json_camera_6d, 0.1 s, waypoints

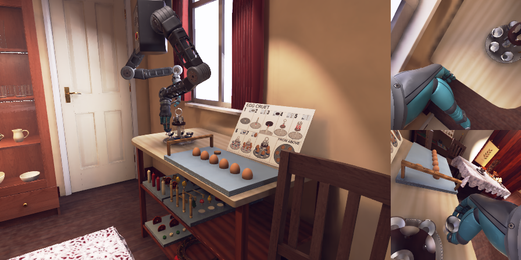R -167 -12 1609, 2 98 20, -3 20 -98, 43, tips 16 18 124, 24 77 125, 6 76 125, -10 42 59. L -188 -220 1954, -69 72 6, -71 -64 -29, 96, tips 15 12 123, 21 -106 124, 4 -106 125, -13 -107 122. Base. Camera 436, -1 -98 -21
{"right": {"position": [-0.167, -0.012, 1.609], "rotation": [0.999, -0.017, -0.035, -0.031, 0.205, -0.978], "gripper": 0.043, "thumb": [0.016, 0.018, 0.124], "index": [0.024, 0.077, 0.125], "middle": [0.006, 0.076, 0.125], "ring": [-0.010, 0.042, 0.059]}, "left": {"position": [-0.188, -0.220, 1.954], "rotation": [0.172, 0.245, -0.954, -0.706, -0.645, -0.293], "gripper": 0.096, "thumb": [0.015, 0.012, 0.123], "index": [0.021, -0.106, 0.124], "middle": [0.004, -0.106, 0.125], "ring": [-0.013, -0.107, 0.122]}, "base": [0.000, 0.000, 0.000]}

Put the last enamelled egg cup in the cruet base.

{"right": {"position": [-0.174, 0.003, 1.673], "rotation": [0.990, -0.042, 0.138, 0.144, 0.199, -0.969], "gripper": 0.029, "thumb": [0.015, 0.022, 0.123], "index": [0.023, 0.075, 0.124], "middle": [0.006, 0.074, 0.124], "ring": [-0.010, 0.042, 0.059]}, "left": {"position": [-0.188, -0.220, 1.954], "rotation": [0.175, 0.242, -0.954, -0.707, -0.643, -0.293], "gripper": 0.096, "thumb": [0.015, 0.012, 0.123], "index": [0.021, -0.106, 0.124], "middle": [0.004, -0.106, 0.125], "ring": [-0.013, -0.107, 0.122]}, "base": [0.000, 0.000, 0.000]}
